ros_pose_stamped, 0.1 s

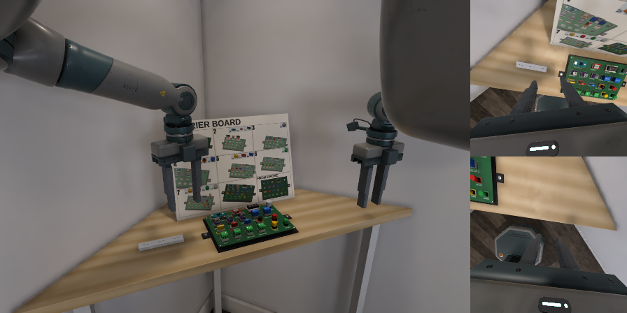R 443 -284 97, 0 0 -100, 1 -100 0, 40. L 577 199 123, 1 0 -100, 31 -95 0, 60. Base. Camera -30 287 449, 89 -33 -32, -35 -94 0
right_pose: {position: {x: 0.4428, y: -0.2842, z: 0.0971}, orientation: {x: -1.000, y: -0.005, z: 0.002, w: 0.001}}
right_gripper: {position: 0.0404}
left_pose: {position: {x: 0.5771, y: 0.1994, z: 0.1228}, orientation: {x: 0.988, y: 0.157, z: 0.003, w: 0.001}}
left_gripper: {position: 0.0604}
base: {forward: 0.0000, left: 0.0000, turn_left: 0.000}

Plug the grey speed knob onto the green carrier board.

right_pose: {position: {x: 0.4429, y: -0.2841, z: 0.0971}, orientation: {x: -1.000, y: -0.005, z: 0.002, w: 0.001}}
left_pose: {position: {x: 0.5608, y: 0.2770, z: 0.1219}, orientation: {x: 0.996, y: 0.092, z: 0.002, w: 0.001}}
